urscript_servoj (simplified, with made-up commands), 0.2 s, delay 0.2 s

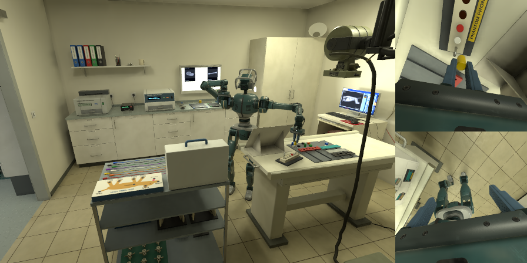R joints 143 42 -102 112 -45 98 -111, 319 -149 429, 0 0 -100, 0 -100 0, 110. L joints 107 83 -113 81 93 -85 -31, 399 572 160, -1 0 -100, -47 -88 0, 19. Torso joints 464. Base. Camera 2319 569 876, -84 -43 -34, -45 89 -1
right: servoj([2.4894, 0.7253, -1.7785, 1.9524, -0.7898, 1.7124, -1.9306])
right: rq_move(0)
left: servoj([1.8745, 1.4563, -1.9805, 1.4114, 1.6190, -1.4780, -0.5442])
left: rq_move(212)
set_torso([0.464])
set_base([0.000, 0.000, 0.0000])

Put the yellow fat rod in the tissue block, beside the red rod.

right: servoj([2.4897, 0.7234, -1.7781, 1.9534, -0.7886, 1.7112, -1.9284])
left: servoj([1.7641, 1.1642, -2.0550, 1.1382, 1.7709, -1.3264, -0.5656])
left: rq_move(230)
set_base([0.000, 0.000, -0.0001])
